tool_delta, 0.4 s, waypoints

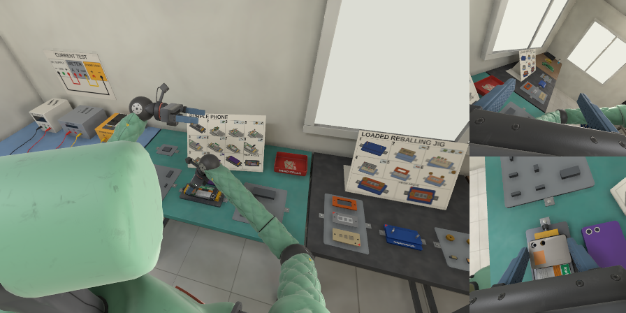R -243 859 747, -52 84 15, 29 0 96, 68. L -149 451 723, 99 12 -11, -6 -33 -94, 110. Base. Camera 916, -3 67 74, 100 4 0

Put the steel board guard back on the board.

R495501508500500500490 L500500500500500500500 B500500499
